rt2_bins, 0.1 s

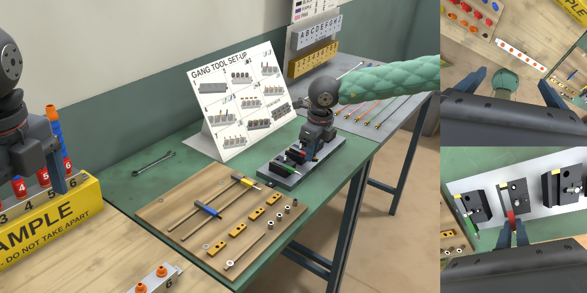R 485 -725 920, 6 -2 -100, -29 -96 0, 11. L 744 5 1207, 0 0 -100, 0 -100 0, 110. Camera 350 267 1559, 33 -78 -53, -92 -40 0

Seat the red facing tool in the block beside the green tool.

0 128 128 127 129 130 128 239 128 128 128 128 128 128 0
